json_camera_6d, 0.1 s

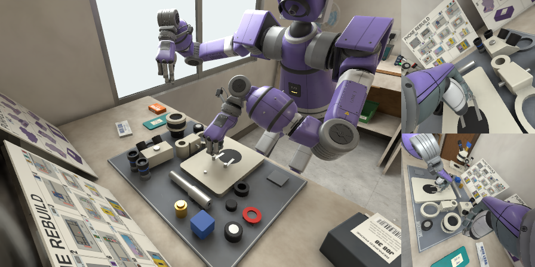R -114 -206 848, 1 83 56, -10 55 -83, 4, tips 15 37 125, 24 56 125, 6 57 125, -10 40 66. L 42 62 730, 0 83 56, 68 -41 61, 0, tips 22 -44 80, 17 -48 124, 6 -44 74, -10 -40 67. Base. Camera 514, -1 -83 -55
{"right": {"position": [-0.114, -0.206, 0.848], "rotation": [0.995, 0.050, -0.087, -0.101, 0.553, -0.827], "gripper": 0.004, "thumb": [0.015, 0.037, 0.125], "index": [0.024, 0.056, 0.125], "middle": [0.006, 0.057, 0.125], "ring": [-0.010, 0.040, 0.066]}, "left": {"position": [0.042, 0.062, 0.730], "rotation": [-0.738, -0.374, 0.562, 0.675, -0.410, 0.613], "gripper": 0.000, "thumb": [0.022, -0.044, 0.080], "index": [0.017, -0.048, 0.124], "middle": [0.006, -0.044, 0.074], "ring": [-0.010, -0.040, 0.067]}, "base": [0.000, 0.000, 0.000]}

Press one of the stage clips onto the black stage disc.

{"right": {"position": [-0.114, -0.206, 0.848], "rotation": [0.995, 0.050, -0.087, -0.101, 0.553, -0.827], "gripper": 0.004, "thumb": [0.015, 0.037, 0.124], "index": [0.024, 0.056, 0.125], "middle": [0.006, 0.057, 0.125], "ring": [-0.010, 0.040, 0.066]}, "left": {"position": [0.044, 0.060, 0.730], "rotation": [-0.740, -0.385, 0.552, 0.670, -0.350, 0.654], "gripper": 0.000, "thumb": [0.022, -0.044, 0.080], "index": [0.017, -0.049, 0.125], "middle": [0.006, -0.044, 0.074], "ring": [-0.010, -0.040, 0.067]}, "base": [0.000, 0.000, 0.000]}
